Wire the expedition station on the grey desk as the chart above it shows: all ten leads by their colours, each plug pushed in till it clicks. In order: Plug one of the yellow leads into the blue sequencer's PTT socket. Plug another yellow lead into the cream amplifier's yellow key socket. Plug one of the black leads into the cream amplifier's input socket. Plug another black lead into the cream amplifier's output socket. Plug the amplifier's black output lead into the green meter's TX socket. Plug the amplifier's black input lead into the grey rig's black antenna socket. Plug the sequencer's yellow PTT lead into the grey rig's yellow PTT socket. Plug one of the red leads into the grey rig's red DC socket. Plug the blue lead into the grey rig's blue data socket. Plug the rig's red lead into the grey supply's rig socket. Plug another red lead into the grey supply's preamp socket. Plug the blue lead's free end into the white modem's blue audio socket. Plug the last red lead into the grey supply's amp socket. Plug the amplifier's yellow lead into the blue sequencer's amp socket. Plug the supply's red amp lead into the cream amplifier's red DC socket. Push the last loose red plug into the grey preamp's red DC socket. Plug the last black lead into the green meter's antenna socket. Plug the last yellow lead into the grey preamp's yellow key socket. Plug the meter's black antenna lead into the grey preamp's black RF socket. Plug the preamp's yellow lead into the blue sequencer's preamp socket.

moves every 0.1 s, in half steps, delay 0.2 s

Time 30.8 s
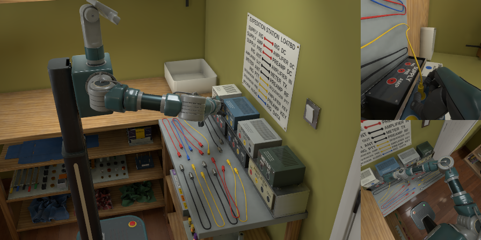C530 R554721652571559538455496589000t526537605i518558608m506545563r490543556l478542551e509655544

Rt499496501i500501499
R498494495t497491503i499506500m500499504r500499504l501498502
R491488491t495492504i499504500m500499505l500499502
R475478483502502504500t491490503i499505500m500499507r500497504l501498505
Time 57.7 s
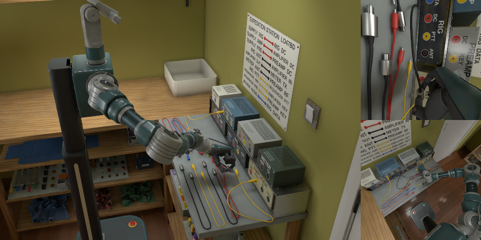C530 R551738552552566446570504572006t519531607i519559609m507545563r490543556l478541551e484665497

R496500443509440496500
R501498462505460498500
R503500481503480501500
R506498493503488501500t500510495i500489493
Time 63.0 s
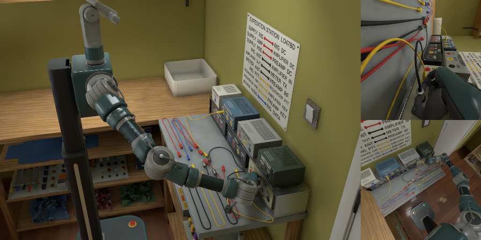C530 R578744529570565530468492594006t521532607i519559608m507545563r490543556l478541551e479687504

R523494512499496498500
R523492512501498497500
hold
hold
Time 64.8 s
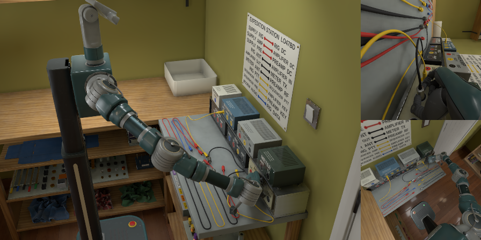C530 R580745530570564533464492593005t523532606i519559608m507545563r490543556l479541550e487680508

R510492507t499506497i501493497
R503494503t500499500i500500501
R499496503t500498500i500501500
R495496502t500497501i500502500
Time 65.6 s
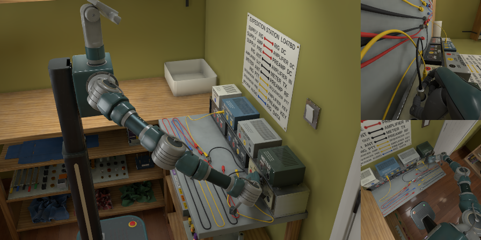C530 R580745530570563533464492593009t524529607i519562608m507545563r490543556l479541550e487677505

R466470493499506507500m499500506r500499507l500498508
R444466492499512513500m499500506l500499504
R422468493503520521500t499500500r500500504l500500502
R410472501506530528500t499500500r500500502
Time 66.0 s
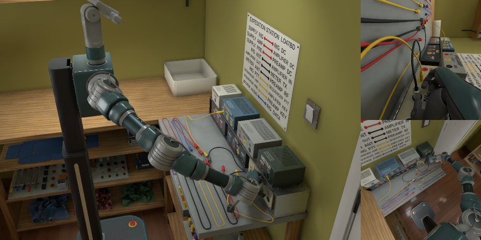C530 R577741529569565531466491594015t519526607i517567608m507544569r490541561l479539557e483672498

R415480516511536534500r500500502
R431486531518540536500
R449494543523544536500
R460498548525546537500
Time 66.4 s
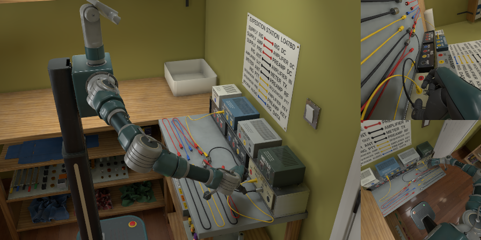C530 R559736528561577520490483598014t518526607i517567608m506544574r490541565l478539559e466661483

R466496552528546538500
R466496552528546538500
R466498552527546536500
R466498550527546536500
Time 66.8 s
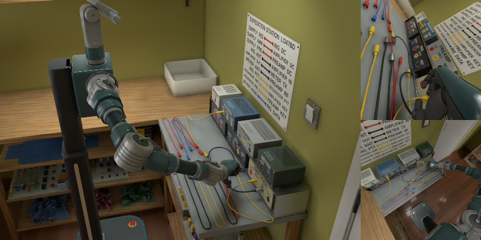C530 R550736538544588517530467590014t518526607i517567608m506544574r490541566l478539559e461657479

R468498551527546536500
R470502551525546537500
R475510551520546539500
R479518547516546541500e534496518
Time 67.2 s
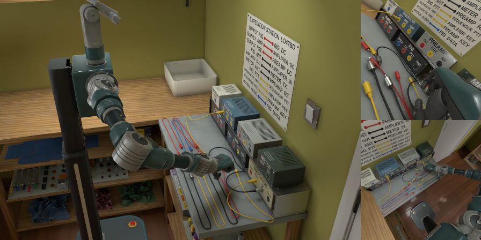C530 R542736549525594525568465564014t518526607i517567608m506544574r490541566l478539559e461656479

R484528542510544542500e538508522
R483538536505538540500
R489538529502528530500
R494538520503520521500
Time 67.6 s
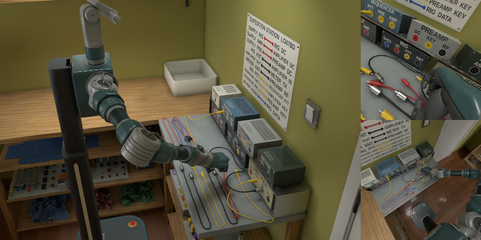C530 R537741559506595532593483532014t518526607i517567608m506544574r490541566l478539559e468655483

R494530511501512513500
R495520504
hold
R498502501
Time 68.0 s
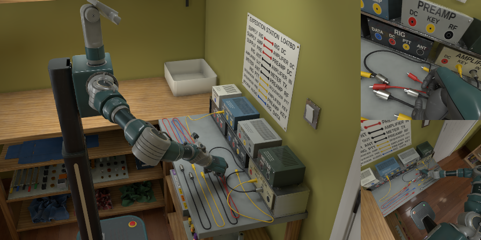C530 R535749564494594534599500516014t518526607i517567608m506544574r490541566l478539559e475658487

hold
hold
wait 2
R497498503501498497500
R499500507501496493500
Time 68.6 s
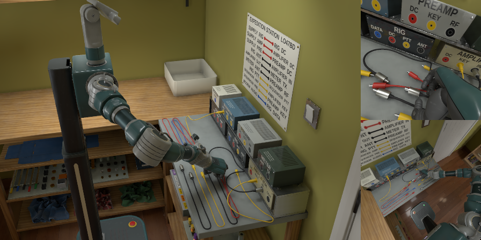C530 R535750564494594533599500515014t518526607i517567608m506544574r490541566l478539559e475659488

R500502509502496490500
R499504512501496488500
R500504509501494488500
R499506507503496492500
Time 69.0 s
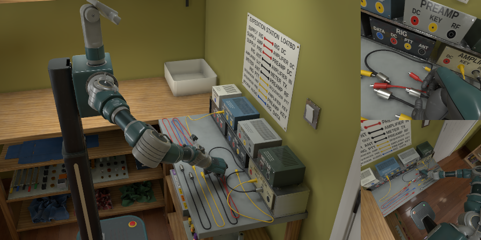C530 R536751565498594534598496518014t518526607i517567608m506544574r490541566l478539559e474661487

R498506505502498495500
R497508503
R499510503
R498510501
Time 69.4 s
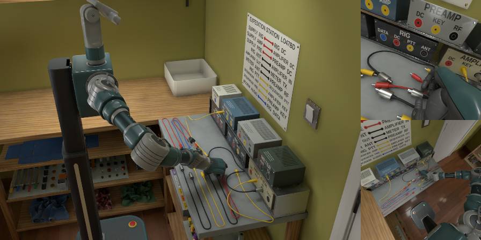C530 R536752566502594535597490521014t518526607i517567608m506544574r490541566l478539559e473664487

R498510501
R498510501
R498510501t499500500
R498498501
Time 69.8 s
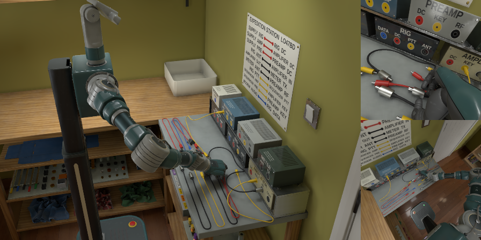C530 R536754566503593536597489521014t518527607i517567608m506544574r490541566l478539559e473666488

hold
hold
hold
hold
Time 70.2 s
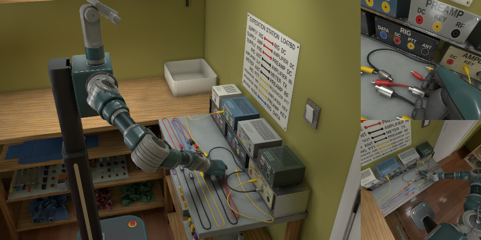C530 R536754566502593535597490521014t518527606i517567608m506544574r490541566l478539559e473666488

hold
R498498501495500498500
R498498501485502496500t500504499i501496499m500500499r500500499l501500499
R497498503480502496500t500501500i500499500m500500501r500499500l501500500
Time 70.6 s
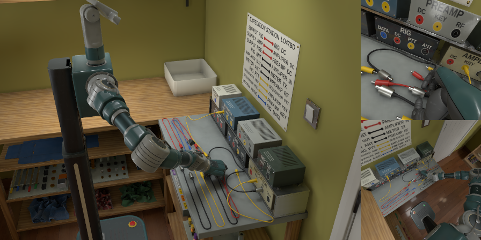C530 R536754566503593535597490521014t518527606i517567608m506544574r490541566l478539559e473666488

R497502503t500505498i500495498m500500499r500500499l500500499
R498506501t500499501i500500501m500500501r500500501l500500501
R498508501t500501500i500498500r499500500l500500501
R498498501t500499501i500501501r500500501
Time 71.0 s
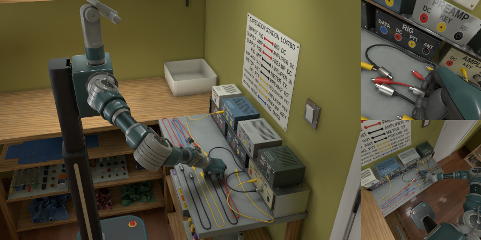C530 R536755566505596526597490521011t518529606i518565607m506544574r490540566l479539559e475665489

Rt499499501
Rt499499502
Rt499499502
hold
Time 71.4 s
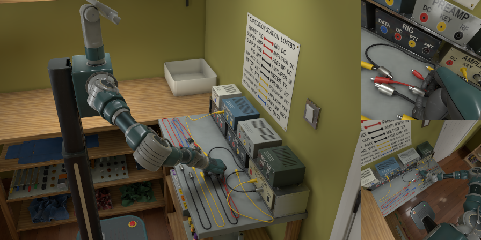C530 R536755566505596526597490521010t518530606i518565608m506544574r490540566l479539560e475665489

Rt499498501
hold
hold
R498502501t499500501i500499500
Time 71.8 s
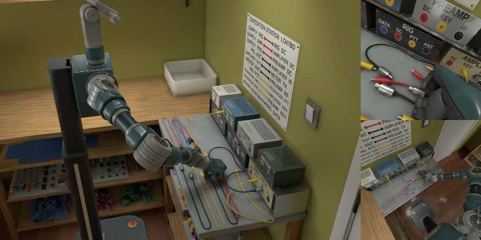C530 R536755566505596526597490521010t518529607i518565608m506544574r490540566l479539560e475665489

Rt499504500i500495500
hold
Rt500504500i501495500
Ri500499500
Rt500504498i501494497m500500499r500500499l500500499
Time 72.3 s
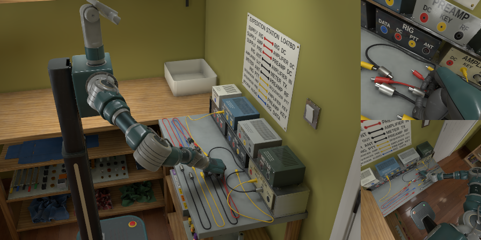C530 R536755566505596526597490521007t518531607i518562608m506544574r490540566l479539560e475665489

Rt501513493i503486492m500500497r500500497l500500497
Rt502521487i505479486l501500497
Rt502522487i503479486m500500497r500500497
R499490503m500500497r500500497l501501497
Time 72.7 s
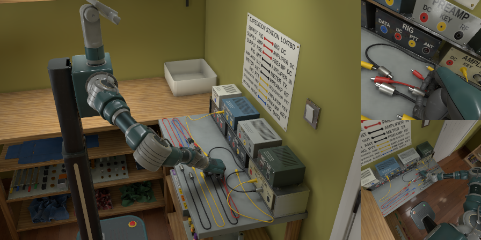C530 R536755566505596526597490521004t518533606i519560607m506544573r490540565l479539559e475665489

R499478503i504479486m500500497
R498470501i504478486m500500497r500500497
R496468502t502521487m500500497r500500497l500500498
R496478502
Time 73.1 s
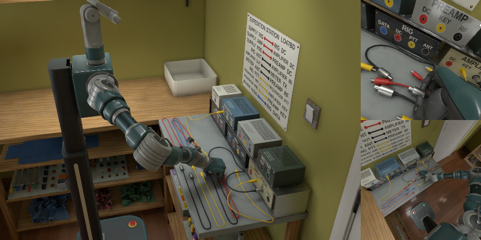C530 R536753566505596526597490521003t518534606i519560608m506544569r490540562l479540555e475664489

R499490503i505478485m500500497r500501497l500500498
hold
R498498501
Rm500501498r499501499l500501499
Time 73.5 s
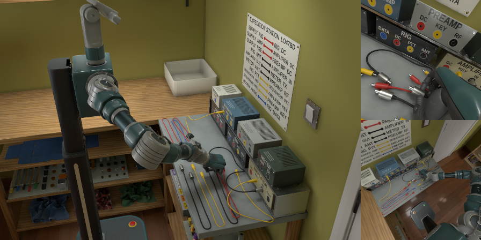C530 R536748566505596526597490521003t518534606i518560608m506544566r491540559l479540553e474662488

R500496496501506502500
R505492487502512504500
R513486470503524507500r500501499l500501499
R521480453505536511500
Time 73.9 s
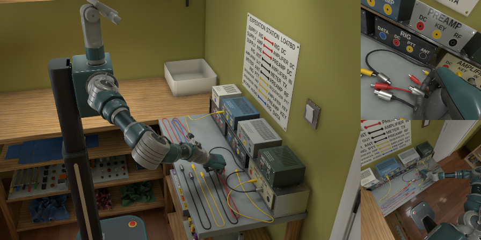C530 R536748566505596526598490519003t519534606i518560608m506545563r490542557l479541552e474662487

R526474440507548515500
R529472428508556518500
R529476419509560520500
R529480413509560520500e489478490
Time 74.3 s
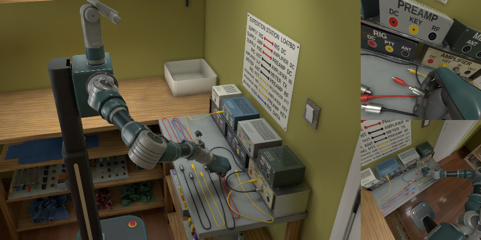C530 R541744556504596529600498493003t519534606i518560608m506545563r490542556l478542551e471659485

R525488410508560518500
R521494405508562518500
R522500407509562520500
R525506414509560520500
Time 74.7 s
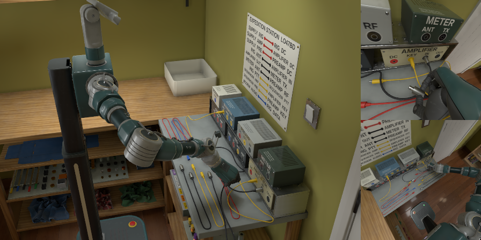C530 R547740537505594534586514450003t519534606i518560608m506545563r490542556l478542551e468655483

R531512431508558518500
R535520445508556518500
R535522460507548516500
R531522475506538513500e546510534
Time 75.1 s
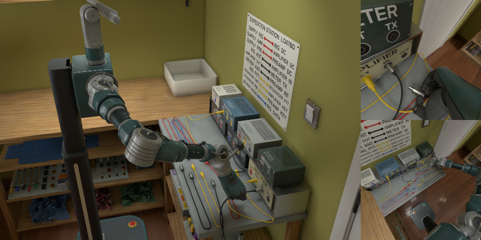C530 R553742518508592539551530420003t519534606i518560608m506545563r490542556l478542551e470656484

R523516488503526507500e537508529
R515510495499514503500
R505506498
hold
